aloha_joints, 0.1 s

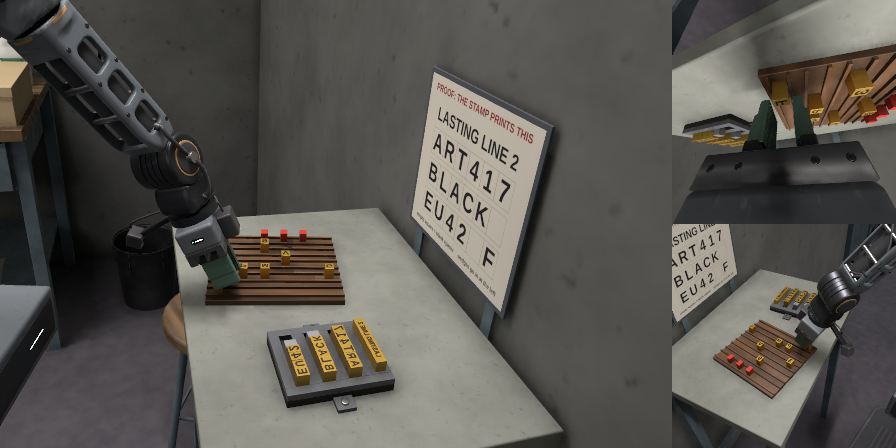R joints -33 17 127 -36 19 62, 431 199 907, 39 3 -92, -6 100 0, 23. Torso joints 477. Camera 512 -533 1369, 9 89 -45, 99 -6 8
[-0.577, 0.296, 2.212, -0.628, 0.334, 1.080, 0.24, 0.477]

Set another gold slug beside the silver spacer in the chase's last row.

[-0.577, 0.311, 2.213, -0.655, 0.322, 1.109, 0.24, 0.477]
